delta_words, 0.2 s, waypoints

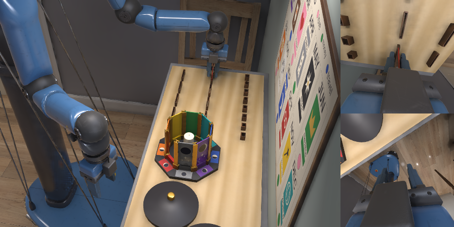R -186 874 638, 0 100 0, -50 0 -86, 54. L 161 938 1213, 0 100 0, -98 0 19, 18. Base. Camera 989, 0 69 72, 100 0 0

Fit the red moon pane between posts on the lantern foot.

R right 0 L right 0 tipaway 0 close 18 B500500500
